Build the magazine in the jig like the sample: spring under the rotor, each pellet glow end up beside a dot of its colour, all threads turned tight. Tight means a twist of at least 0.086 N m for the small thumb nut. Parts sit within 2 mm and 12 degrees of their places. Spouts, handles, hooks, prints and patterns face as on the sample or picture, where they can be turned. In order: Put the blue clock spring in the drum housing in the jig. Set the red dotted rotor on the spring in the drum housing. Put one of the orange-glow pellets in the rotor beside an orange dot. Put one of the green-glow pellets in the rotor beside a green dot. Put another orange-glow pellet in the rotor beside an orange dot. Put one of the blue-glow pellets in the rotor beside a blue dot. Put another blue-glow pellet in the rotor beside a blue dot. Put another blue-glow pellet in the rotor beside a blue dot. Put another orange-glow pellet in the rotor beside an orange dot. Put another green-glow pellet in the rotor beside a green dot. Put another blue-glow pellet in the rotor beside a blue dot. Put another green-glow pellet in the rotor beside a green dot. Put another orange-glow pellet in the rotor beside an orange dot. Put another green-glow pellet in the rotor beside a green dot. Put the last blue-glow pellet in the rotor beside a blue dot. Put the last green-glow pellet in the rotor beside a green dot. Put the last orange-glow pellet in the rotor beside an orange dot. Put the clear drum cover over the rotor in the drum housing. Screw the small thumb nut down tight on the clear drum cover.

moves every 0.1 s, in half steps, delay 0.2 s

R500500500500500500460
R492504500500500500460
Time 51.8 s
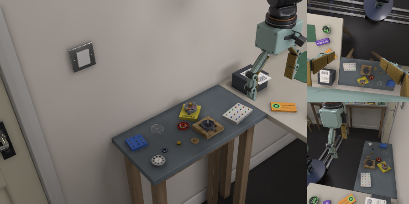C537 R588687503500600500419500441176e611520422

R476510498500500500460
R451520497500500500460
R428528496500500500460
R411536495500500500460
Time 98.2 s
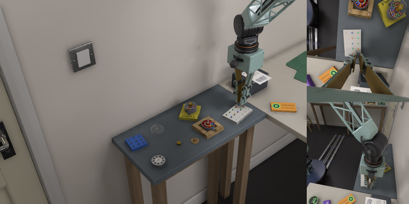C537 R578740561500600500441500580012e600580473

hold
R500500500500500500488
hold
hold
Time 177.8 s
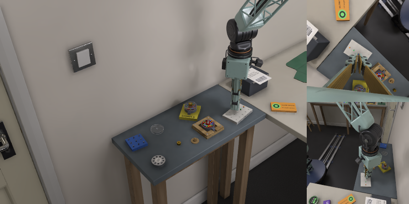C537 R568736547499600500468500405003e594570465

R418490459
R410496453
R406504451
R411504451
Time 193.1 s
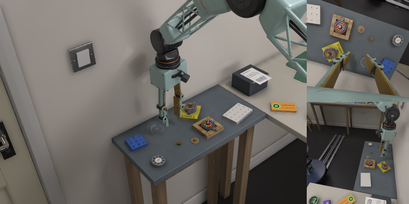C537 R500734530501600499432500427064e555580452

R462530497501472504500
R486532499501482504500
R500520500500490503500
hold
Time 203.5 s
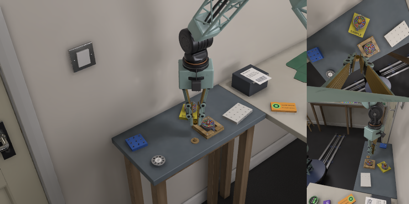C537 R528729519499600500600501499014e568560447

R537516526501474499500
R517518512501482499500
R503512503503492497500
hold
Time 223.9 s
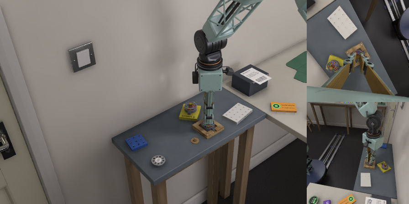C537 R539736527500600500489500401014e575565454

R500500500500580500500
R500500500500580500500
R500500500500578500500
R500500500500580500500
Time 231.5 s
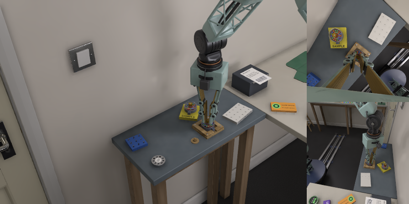C537 R539735527500600500591500458014e575565454

R500500500500580500500
R500500500500580500500
R500500500500582500500
R500500500500582500500
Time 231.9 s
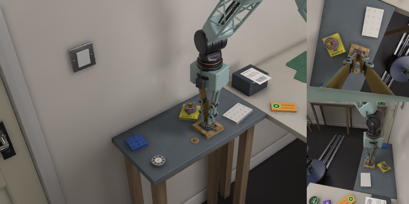C537 R539735527500600500567500426014e575565454

R500500500500580500500
R500500500500580500500
R500500500500580500500
R500500500500580500500
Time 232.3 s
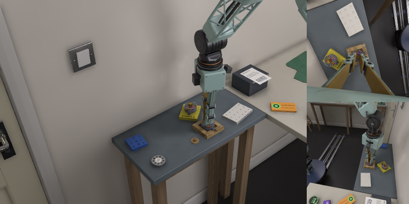C537 R539735527500600500512500401014e575565454

R500500500500580500500
R500500500500580500500
R500500500500580500500
R500500500500580500500
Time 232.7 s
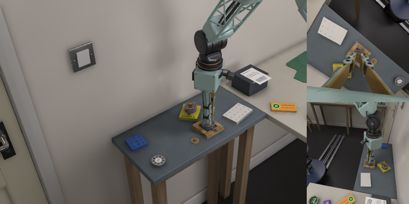C537 R539736527500600500454500411014e575565454

R500500500500580500500
R500500500500580500500
R500500500500580500500
R500500500500582500500
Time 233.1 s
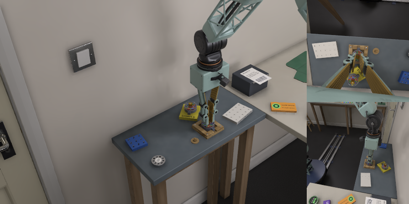C537 R539736527500600500415500447014e575565454

R500500500500582500500
R500500500500580500500
R500500500500580500500
R500500500500580500500
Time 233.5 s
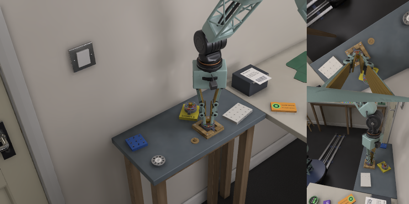C537 R539736527500600500401500514014e575565454

R500500500500580500500
R500500500500580500500
R500500500500580500500
R500500500501580501500
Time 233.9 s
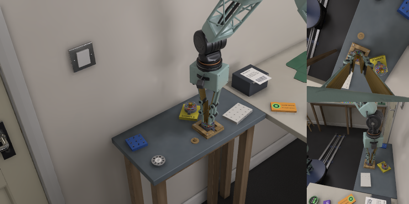C537 R539736527500600500426500568014e575565454

R500500500501580501500
R500500500500580500500
R500500500499580501500
R500500500500580500500
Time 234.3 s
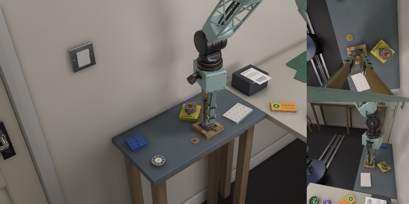C537 R539736527500600501478499598014e575565454

R500500500500580500500
R500500500500580500500
R500500500500580500500
R500500500500572500510
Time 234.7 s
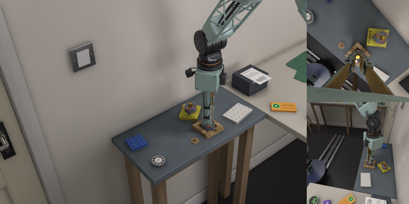C537 R539736527500600500538500592014e575565454

R500500500500540500508
R500500500500512500500
hold
hold
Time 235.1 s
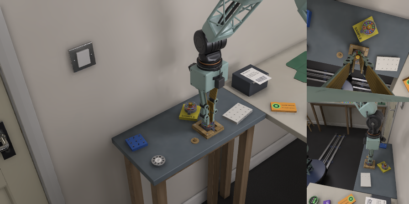C537 R539736527500600500576500564014e575565454

hold
hold
hold
R500500500500466500500
R500500500500432500500
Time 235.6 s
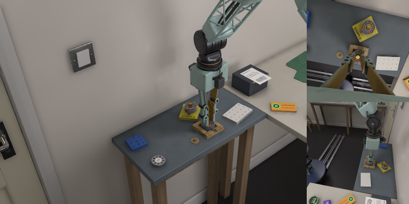C537 R539736527500600500577500564022e575565454

R500500500500420500500
R500500500500420500500
R500500500500418500500
R500500500500420500500
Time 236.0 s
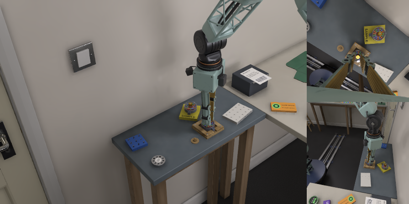C537 R539736527500600500539500592022e575565454

R500500500500420500500
R500500500500420500500
R500500500500420500500
R500500500500420500500
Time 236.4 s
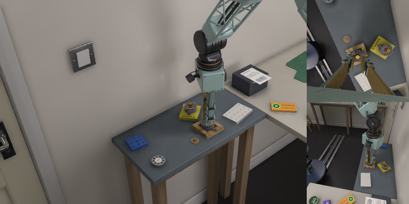C537 R539736527500600500479500598022e575565454

R500500500500420500500
R500500500500420500500
R500500500500420500500
R500500500500420500500
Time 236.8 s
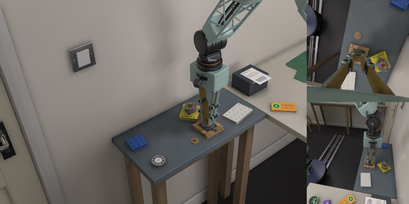C537 R539736527500600500427500568022e575565454

R500500500500420500500
R500500500500420500500
R500500500500420500500
R500500500500420500500
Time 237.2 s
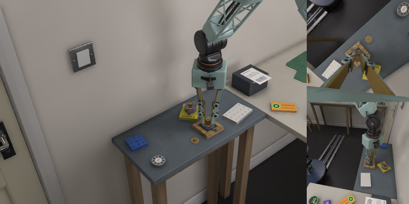C537 R539736527500600500402500522022e575565454

R500500500500420500500
R500500500500420500500
R500500500500420500500
R500500500500422500500
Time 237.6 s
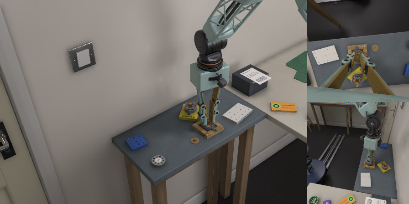C537 R539736527500600500411500455022e575565454

R501500499501422499500
R503500500501420499500
R500500500500420500500
R499500501500420500500
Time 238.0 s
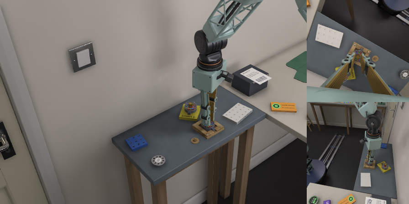C537 R539736527500600500452500412022e575565454

R500500500500420500500
R500498500500420500500
R500500500500420500500
R500500500500420500500
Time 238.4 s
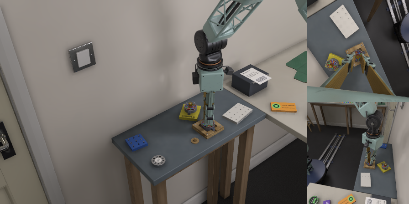C537 R539736527500600500511500401022e575565454

R500500500500420500500
R500500500500420500500
R500500500500420500500
R500500500500430500500
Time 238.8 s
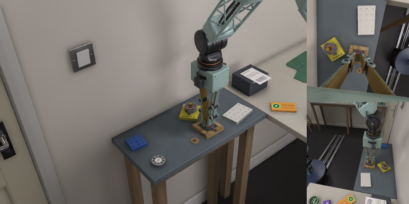C537 R539735527500600500565500424022e575565454

R500500500500460500500
hold
hold
R500500500500502500486
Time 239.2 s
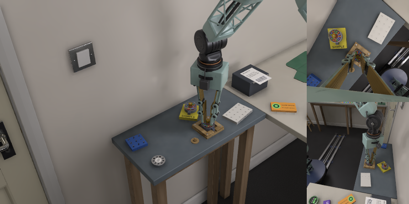C537 R539735527500600500590500457022e575565454

hold
hold
hold
hold
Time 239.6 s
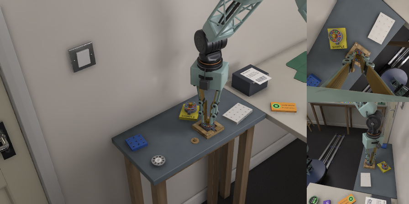C537 R539735527500600500590500456015e575565454

hold
R500500500500500500494
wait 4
R500500500500534500500
R500500500500566500500
R500500500500578500500
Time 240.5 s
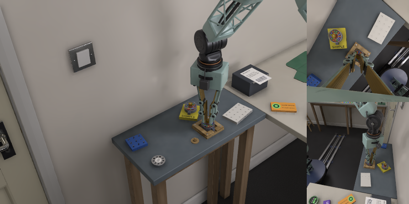C537 R539735527500600500589500453014e575565454

R500500500500580500500
R500500500500580500500
R500500500500580500500
R500500500500578500500
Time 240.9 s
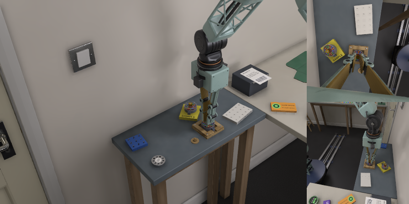C537 R539735527500600500547500412014e575565454

R500500500500580500500
R500500500500580500500
R500500500500580500500
R500500500500580500500
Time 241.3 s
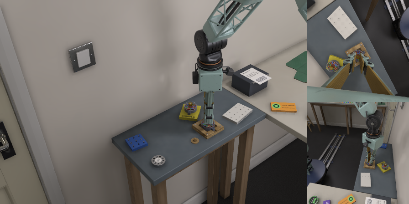C537 R539735527500600500489500401014e575565454

R500500500500578500500
R500500500500580500500
R500500500500580500500
R500500500500580500500
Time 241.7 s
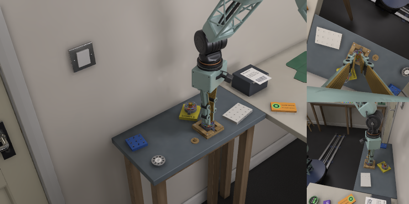C537 R539736527500600500435500424014e575565454

R500500500500580500500
R500500500500580500500
R500500500500578500500
R500500500500578500500
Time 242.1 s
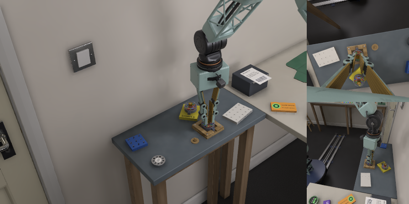C537 R539736527500600500403500476014e575565454

R500500500500580500500
R500500500500580500500
R500500500500580500500
R501500501500580500500
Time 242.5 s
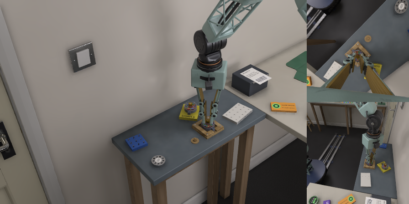C537 R539736527500600500406500535014e575565454

R501500501500580500500
R500500500500580500500
R500500500500580500500
R500500500500580500500
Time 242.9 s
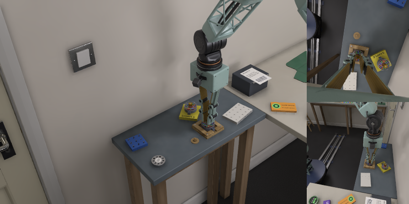C537 R539736527500600500443500582014e575565454

R500500500500580500500
R500500500501580501500
R500500500501580501500
R500500500500578500500
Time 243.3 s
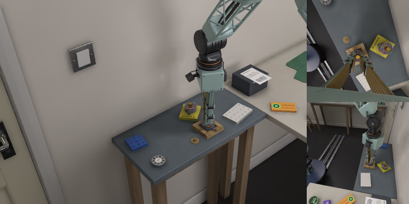C537 R539736527500600500499500600015e575565454

R500500500499554499500
hold
hold
hold
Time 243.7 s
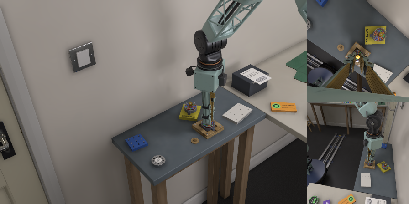C537 R539736527500600500543500590014e575565454

R500500500500524500500
R500500500500548500500
R500500500500556500500
R500500500500552500500
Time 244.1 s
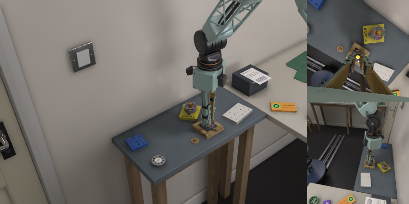C537 R539736527500600500554500584014e575565454

R500500500500532500500
R500500500500512500500
hold
hold
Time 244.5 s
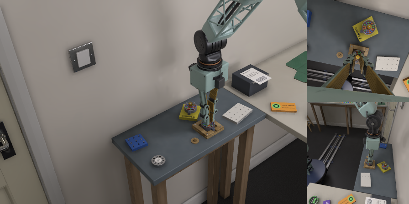C537 R539736527500600500576500565014e575565454

R500500500500500500510
R500500500500500500509
hold
hold
R500496500500502500540
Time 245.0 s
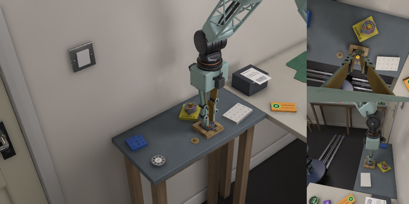C537 R539736527500600500576500565024e575565454

R500482500500500500540
R500464500500500500540
R500438500500500500539
R500420500
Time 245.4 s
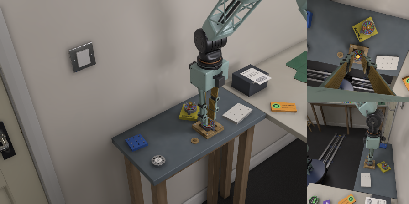C537 R539733527500600500576500565038e575564454

R501428499
R500452500
R500480500
hold
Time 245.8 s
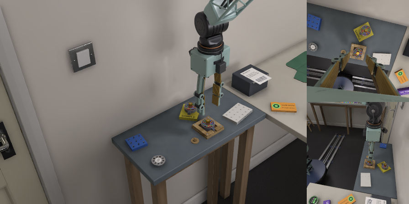C537 R539718527500600501577500564070e578555448

hold
hold
hold
hold
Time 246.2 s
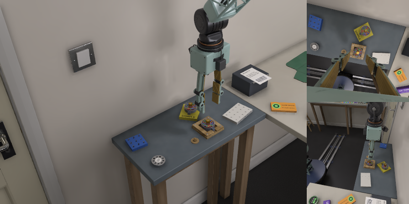C537 R539717527500600500577500564070e579554447

hold
hold
hold
hold
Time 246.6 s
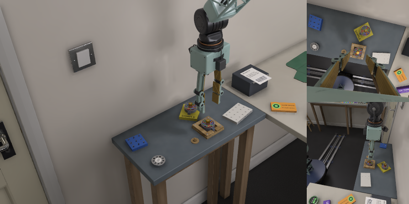C537 R539717527500600500577500564070e579554447

hold
hold
hold
hold
